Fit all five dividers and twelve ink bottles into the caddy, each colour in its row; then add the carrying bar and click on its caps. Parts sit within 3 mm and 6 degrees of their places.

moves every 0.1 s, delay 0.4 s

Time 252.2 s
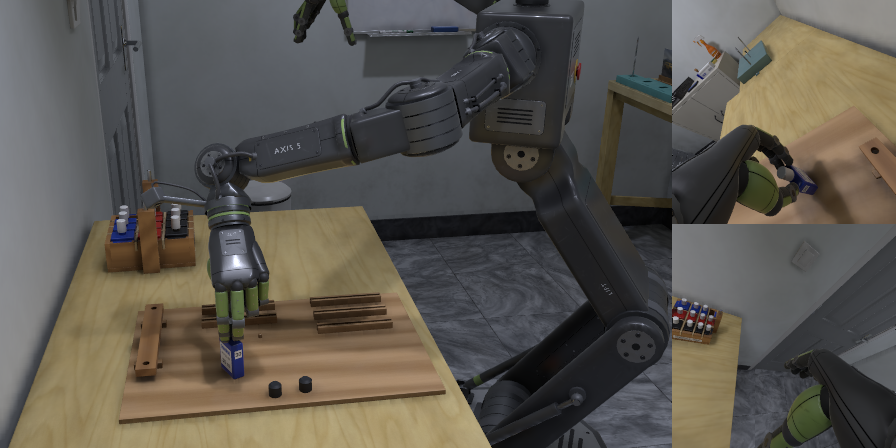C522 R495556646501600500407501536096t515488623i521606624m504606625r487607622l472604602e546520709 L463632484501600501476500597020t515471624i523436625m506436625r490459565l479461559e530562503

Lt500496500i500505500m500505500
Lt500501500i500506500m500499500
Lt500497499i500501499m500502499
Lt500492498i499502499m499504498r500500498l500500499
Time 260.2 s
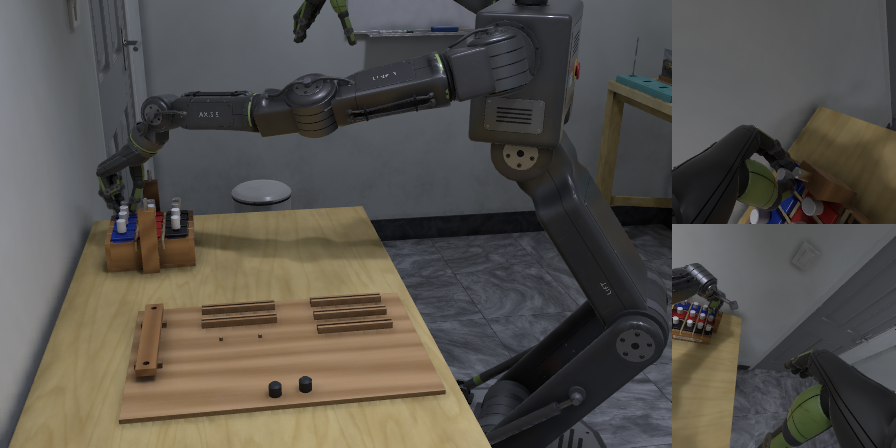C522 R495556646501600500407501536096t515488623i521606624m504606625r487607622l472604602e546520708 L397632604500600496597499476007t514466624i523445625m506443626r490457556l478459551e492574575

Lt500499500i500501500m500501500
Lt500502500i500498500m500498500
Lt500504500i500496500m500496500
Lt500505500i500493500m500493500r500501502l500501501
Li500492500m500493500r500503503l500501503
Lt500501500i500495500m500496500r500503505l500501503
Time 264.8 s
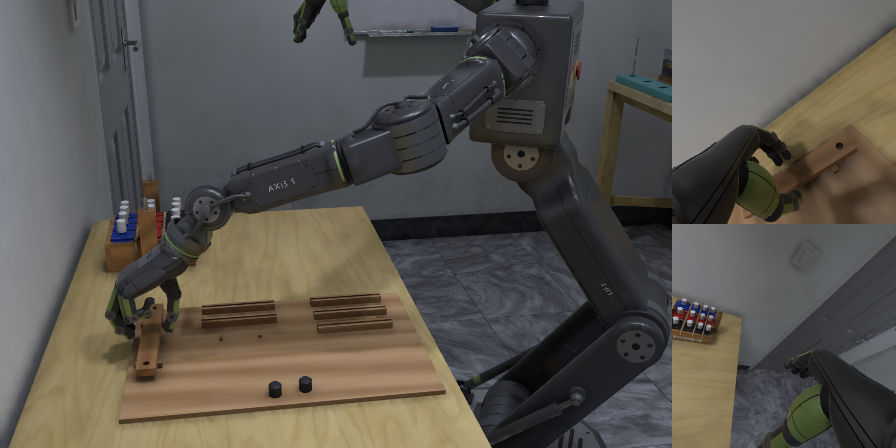C522 R495556646501600500407501536096t515488623i521606624m504606625r487607622l472604602e546520709 L430643502501600500599499515041t515481624i524425625m506425626r490460566l478460559e526569507

hold
Lt500494500i500504500m500506500
hold
Lt500494500i500504500
Lt500495500i500504500m500506500
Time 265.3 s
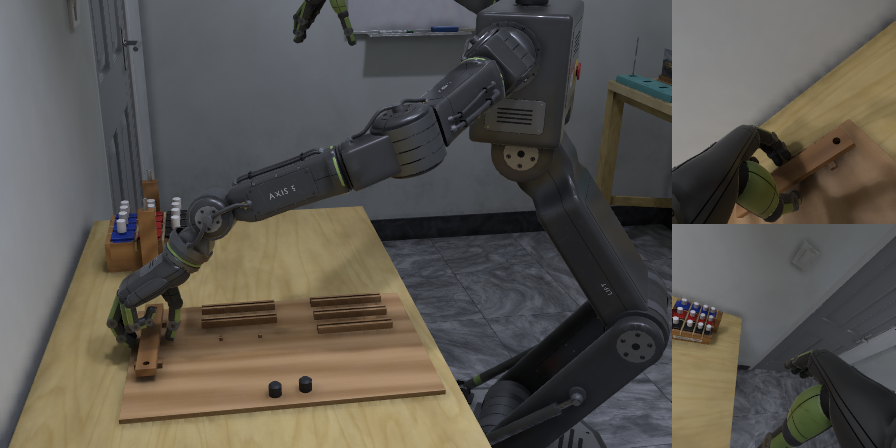C522 R495556646501600500407501536096t515488623i521606624m504606625r487607622l472604602e546520709 L430646502500600500599500515041t515481624i524425625m506425626r490460566l478460559e526570508

Lt500496500i500504500m500506500
Lt500496500i500504500m500506500
Lt500501500i500504500m500500499
Li500504500
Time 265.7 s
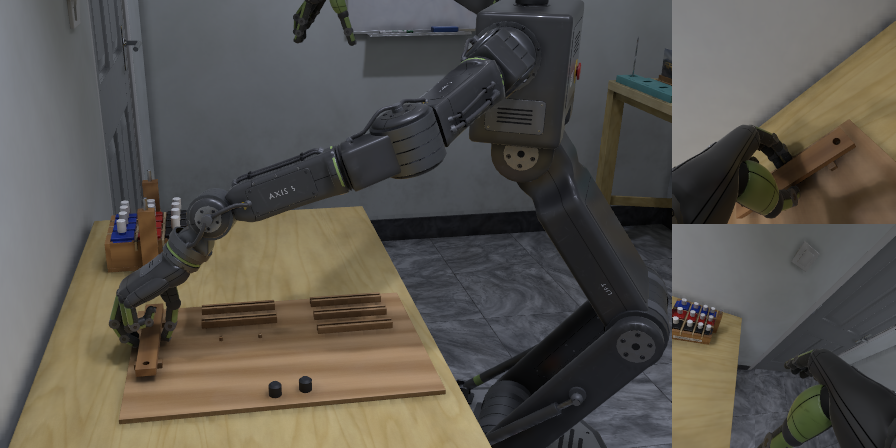C522 R495556646501600500407501536096t515488623i521606624m504606625r487607622l472604602e546520709 L430646502500600500599500515030t515475624i524429625m506431626r490460566l478460559e526570508

Li500505500
Lt500492498i500501499m500504499
Lt501483496i499504499m500508498r500500498l501500498
Lt502476493i499507497m500511496r500500497
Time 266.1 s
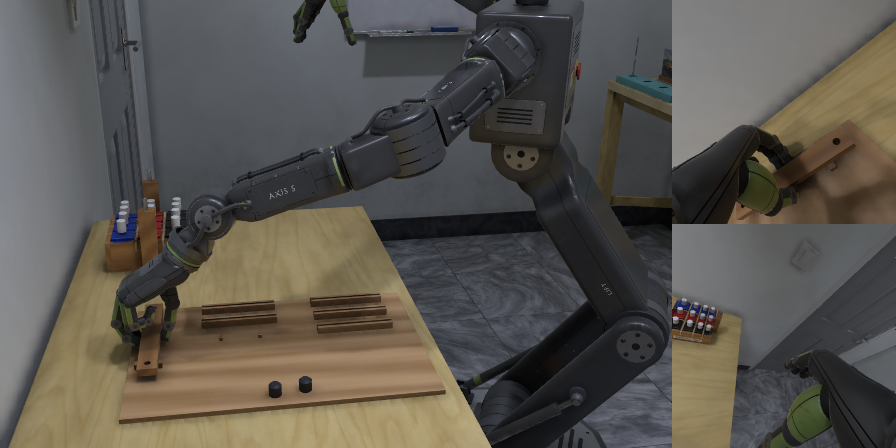C522 R495556646501600500407501536096t515488623i521606624m504606625r487607622l472604602e546520709 L430645502500600500599500515026t515475625i524434625m506434626r490460566l478460559e526570508

L502496501t502477493i498509497m500512496l501500497
L502485501i499510497r500500497
L501470501r500500497l500500498
L501457501l500500498
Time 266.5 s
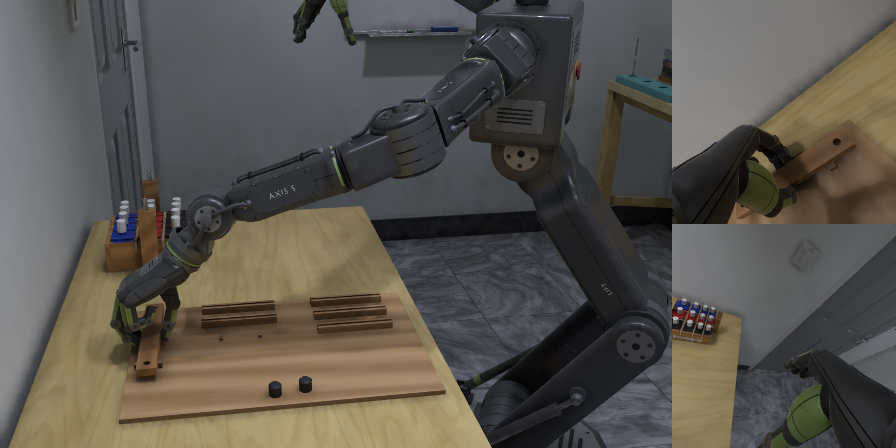C522 R495556646501600500407501536096t515488623i521606624m504606625r487607622l472604602e546520709 L430645502500600500599500515024t515473624i524434625m506435625r490460565l479460559e526570508

L502450501r500500497l500500498
L502448505
L500450511m499512495r500499497l500499498
L497459523
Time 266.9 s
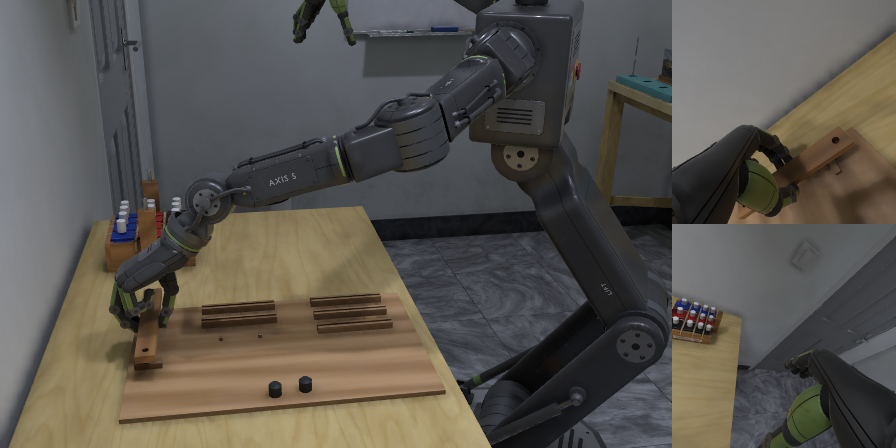C522 R495556646501600500407501536096t515488623i521606624m504606625r487607622l472604602e546520709 L430637502500600500599500515023t515472624i524435625m507435625r490460561l479460556e527568506

L494468535501499500500e490499505
L492481545r499499498l500499498e485503509
L491490550e482506512
L491495551
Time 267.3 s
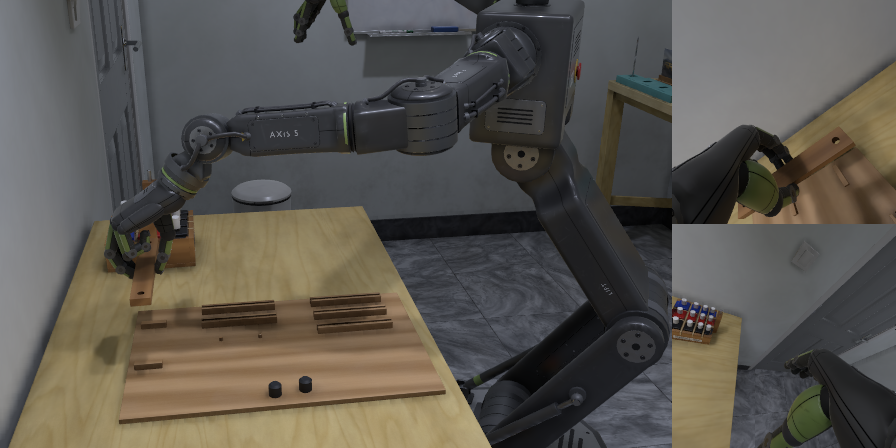C522 R495556646501600500407501536096t515488623i521606624m504606625r487607622l472604602e546520709 L429614507500600500599500515022t515472624i524435625m506435625r491459558l479460553e529561504

L491496550
L492496550500500499500r500498499
L492496550
L491495551500499500500
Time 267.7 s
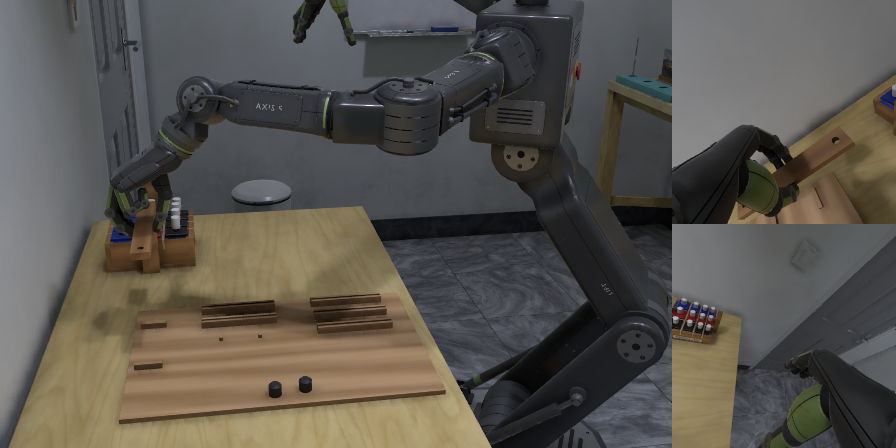C522 R495556646501600500407501536096t515488623i521606624m504606625r487607622l472604602e546520709 L425609528500600500599500516022t515473624i524435625m506435625r490459556l478459551e522563509

L491496550
L491496550
L491496550
L492496550
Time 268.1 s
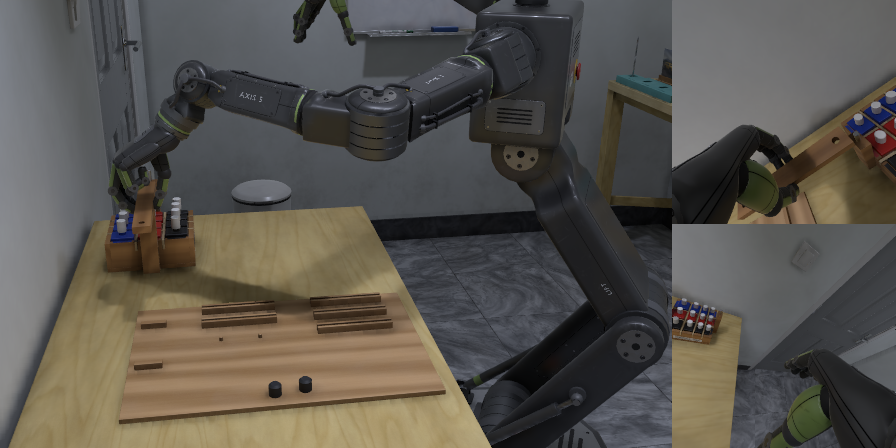C522 R495556646501600500407501536096t515488623i521606624m504606625r487607622l472604602e546520708 L420608550501600500599499517022t515473624i524435625m506435625r490457556l478459551e512567518

L492496551
L491496550e480498538
L492498547500499500500
L495506533
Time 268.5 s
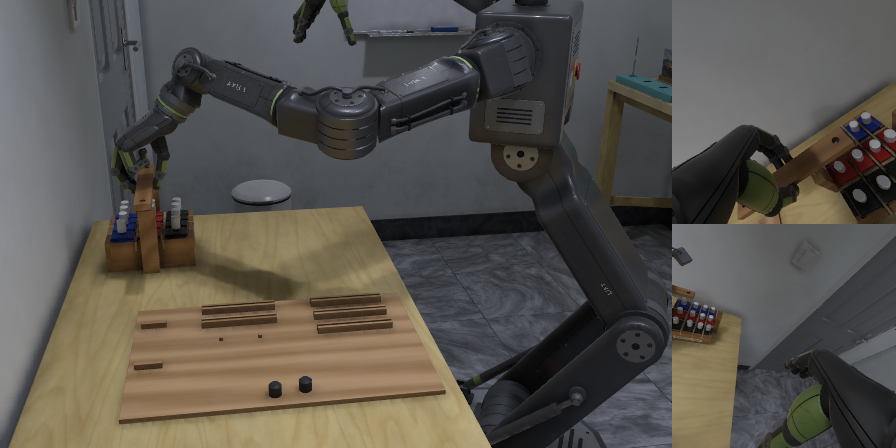C522 R495556646501600500407501536096t515488623i521606624m504606625r487607622l472604602e546520708 L416607569501600500599499517022t515473624i524435625m506435625r490457555l478459551e505569528

L498514518
L500511506501500501500
hold
hold
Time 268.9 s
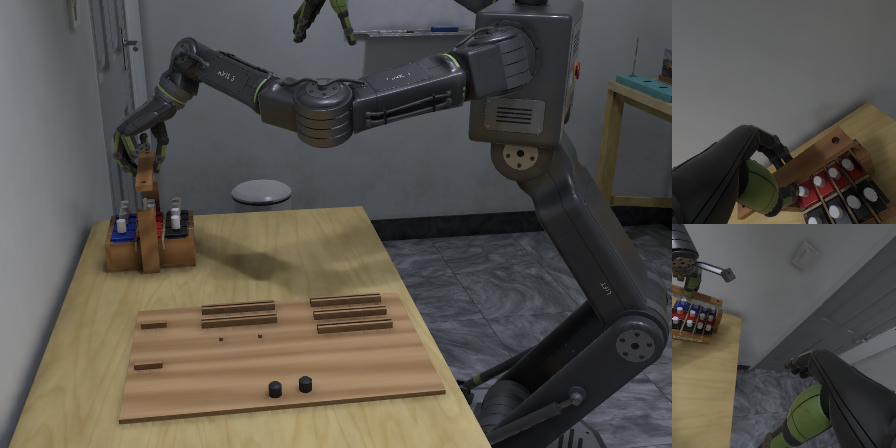C522 R495556646501600500407501536096t515488623i521606624m504606625r487607622l472604602e546520708 L412607589501600500598499518022t515473624i524435625m506435625r490457555l478459551e496569544

hold
L502498501499500500500
L501499501497501501500
L500501501496501501500t502479494m499513495
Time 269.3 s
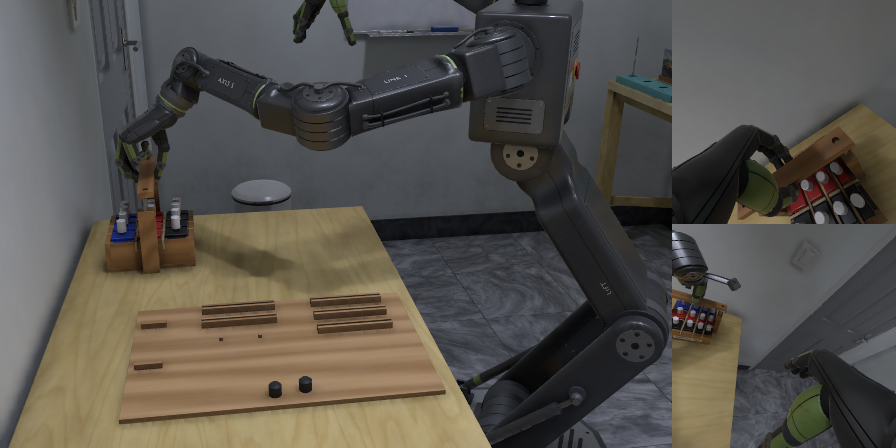C522 R495556646501600500407501536096t515488623i521606624m504606625r487607622l472604602e546520708 L411611592500600501598500518022t515473624i524435625m506435625r490457555l478459551e495571547

L501502501497501501500
L502503501
L502504501
L501505500
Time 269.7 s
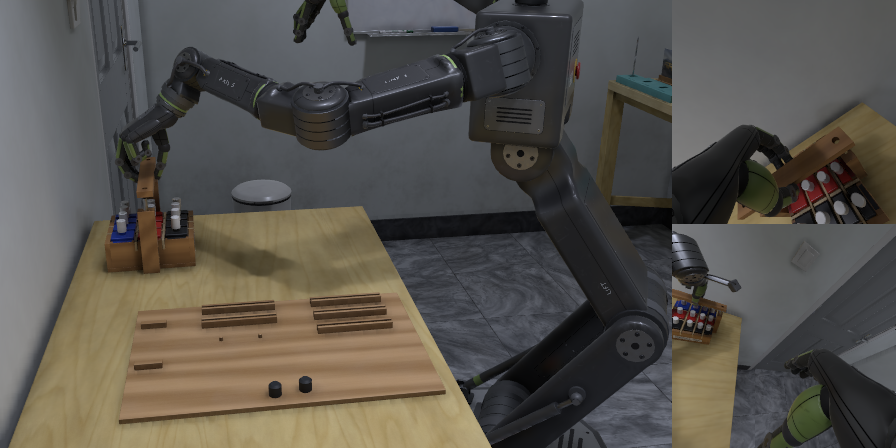C522 R495556646501600500407501536096t515488623i521606624m504606625r487607622l472604602e546520708 L411611592499600498599501517022t515473624i524435625m506435625r490457555l478459551e495571548

L501505500
L501504501
L502504501
L502505500
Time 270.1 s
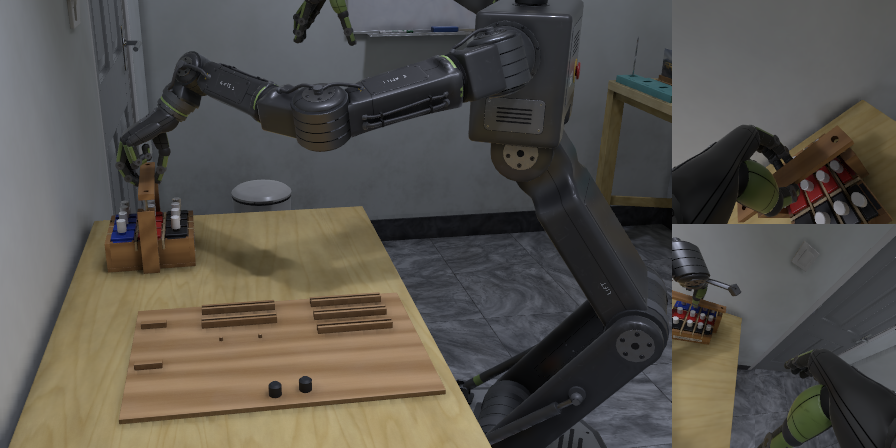C522 R495556646501600500407501536096t515488623i521606624m504606625r487607622l472604602e546520708 L411614592499600497599502516022t516473624i524435625m505436625r490457555l478459551e495572548

L501505500
L502498500
hold
hold
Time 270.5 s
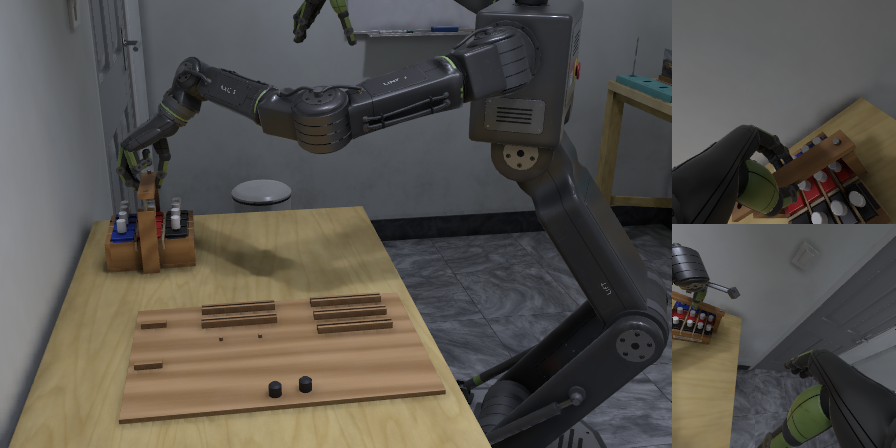C522 R495556646501600500407501536096t515488623i521606624m504606625r487607622l472604602e546520708 L411616592499600497599502516022t516473624i524435625m505436625r490457555l478459551e495573548

hold
hold
hold
hold
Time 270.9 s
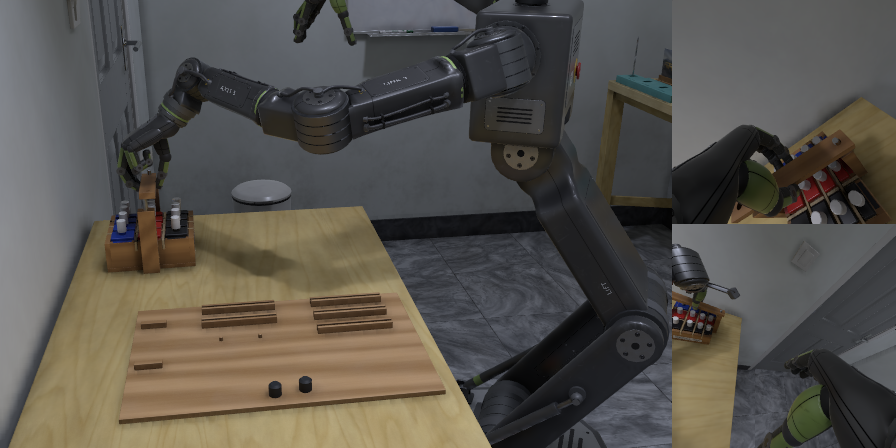C522 R495556646501600500407501536096t515488623i521606624m504606625r487607622l472604602e546520708 L411616592499600497599501516022t516473625i524435625m505436625r490457555l478459551e495573548

L501498499503501500500
L500497498507501501500t500478493i498508498m500511495
L500496497509502502500
L501496497508502501500
L502498499505501501500
L501501499
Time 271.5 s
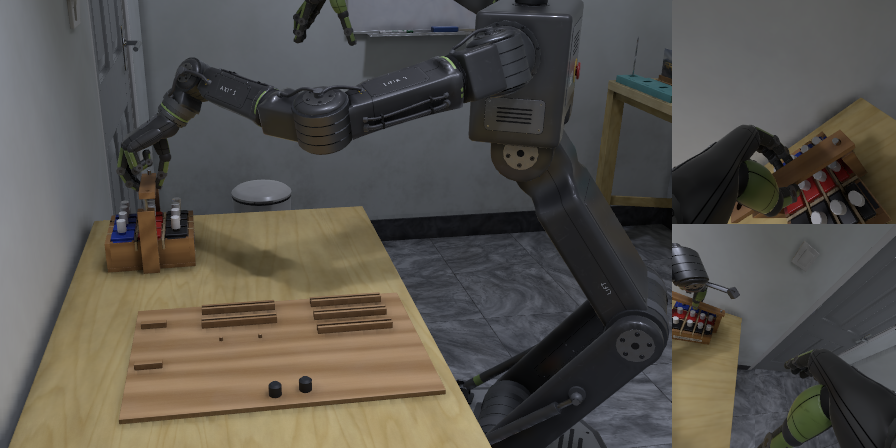C522 R495556646501600500407501536096t515488623i521606624m504606625r487607622l472604602e546520708 L411616592499600498599501516022t516473625i524435625m505436625r490457555l478459551e496573548

L501504500
L501504500
L502505500
L502505500
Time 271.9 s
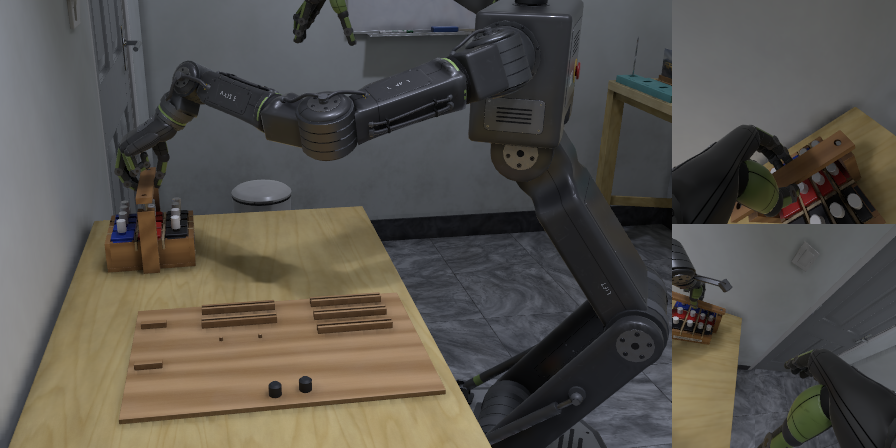C522 R495556646501600500407501536096t515488623i521606624m504606625r487607622l472604602e546520708 L411615592498600509599501514023t516473624i523435625m506436625r490457555l478459551e498574544

L501504500500500500500
L501502500
hold
hold
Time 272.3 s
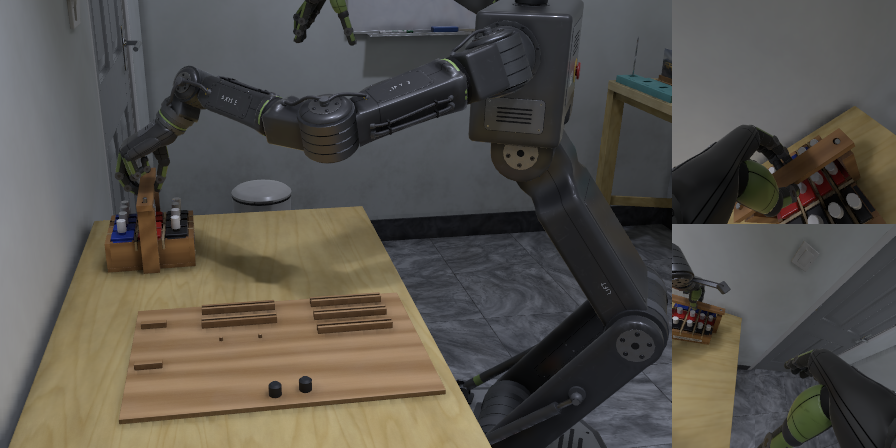C522 R495556646501600500407501536096t515488623i521606624m504606625r487607622l472604602e546520708 L411618592497600509599501514023t516473624i523435625m506436625r490457555l478459551e498576543

Lt499480494
Lt499490498i500504499m500505498
Lt500501500i500499500m500499500
L502500500t500502500i500497500m500498500
Lt500504500i500495500m500496500
Lt500505500i500494500m500493500r500502502l500501501
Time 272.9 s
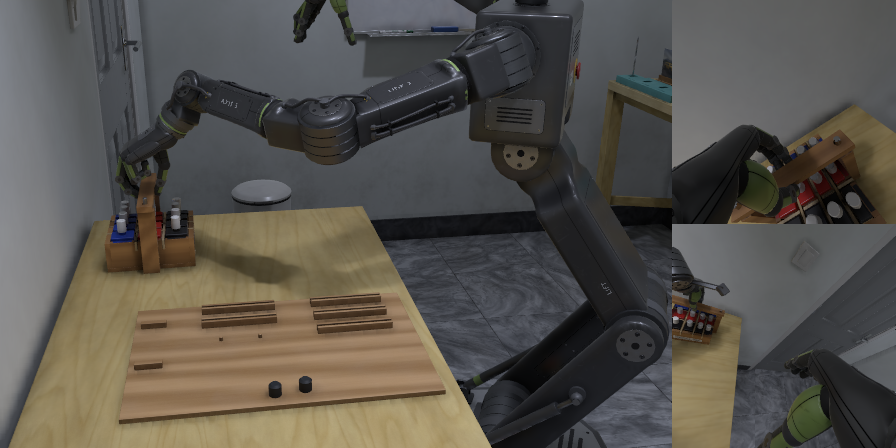C522 R495556646501600500407501536096t515488623i521606624m504606625r487607622l472604602e546520708 L411619592497600509599501514023t516473625i523435625m506436625r490457555l478459551e498576544

Lr500501504l500501503
Lt500502500r500502507l501503504
Lm501499500r500501506l501501505
L501489501r500501503
L501474500500499500500t499497500i501501500r500501504l500500503
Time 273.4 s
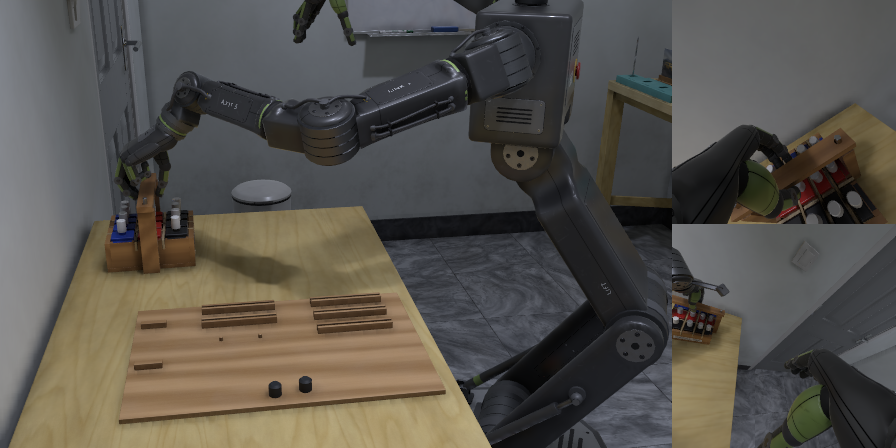C522 R495556646501600500407501536096t515488623i521606624m504606625r487607622l472604602e546520708 L411619591498600509599501514031t516477625i523430625m506432625r490457556l478459551e498576543

L506467494500496500500t499494500i501505500m500504500l500500503
L514468484499492500500r500500503
L521481472499490499500t500499500i500501500m500502500
L526496463499489499500t501494499i499502500m500502500r500499500
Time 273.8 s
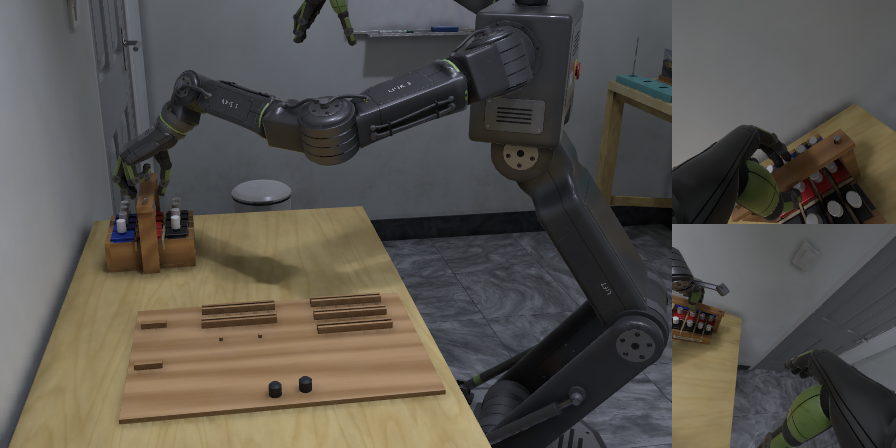C522 R495556646501600500407501536096t515488623i521606624m504606625r487607622l472604602e546520708 L411618592497600509599501514037t516480625i523428625m506428625r490459563l479461556e498576543

L529507458499489499500t500499500i500501500e522499463
L530509456499489499500e524495463
L531509456499490499500t500502500
L531509457499490499500r500501500
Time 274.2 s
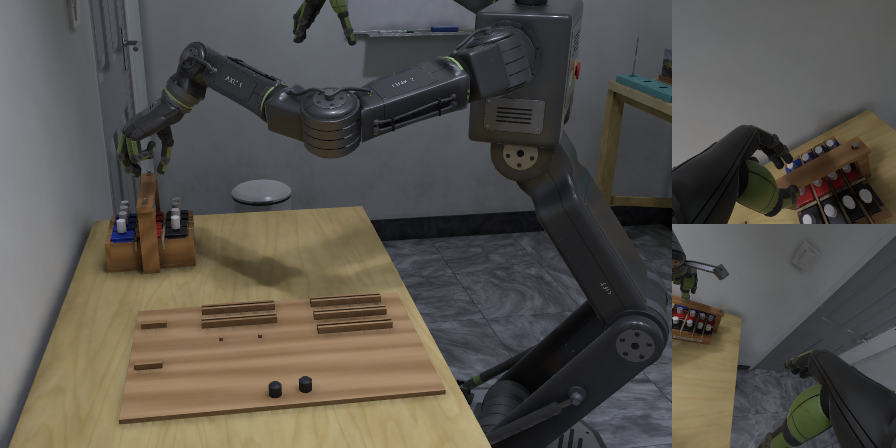C522 R495556646501600500407501536096t515488623i521606624m504606625r487607622l472604602e546520708 L416606585497600508597501524028t515474625i524432625m506431625r490460566l479461559e500572537

L530509458499490499500
L529509458499490499500
L530509457499490499500
L530508457499490499500
